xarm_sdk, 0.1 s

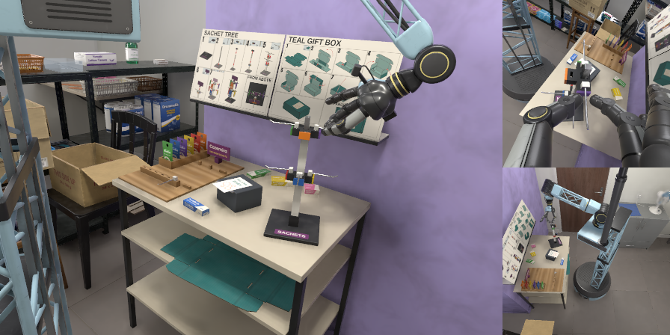R 672 23 334, -45 60 -66, 63 74 24, 12, tips 0 -19 176, 30 110 168, 0 16 178, -30 111 168. Base. Camera 111 -694 552, 39 84 -37, 92 -39 7
arm.set_servo_cartesian([671.8, 23.1, 333.6, 159.9, -45.2, 154.3])
arm.set_gripper_position(68)
arm.move_thumb(0.0, -19.2, 175.7)
arm.move_index(30.3, 110.3, 168.2)
arm.move_middle(0.0, 16.3, 178.2)
arm.move_ring(-30.3, 111.0, 168.0)
base.move(0.0, 0.0, 0.0)

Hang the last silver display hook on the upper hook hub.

arm.set_servo_cartesian([678.8, 13.2, 343.4, 159.9, -45.2, 154.3])
arm.set_gripper_position(78)
arm.move_thumb(0.0, -19.5, 176.0)
arm.move_index(30.3, 123.4, 158.2)
arm.move_middle(0.0, 17.8, 178.0)
arm.move_ring(-30.3, 122.0, 159.0)
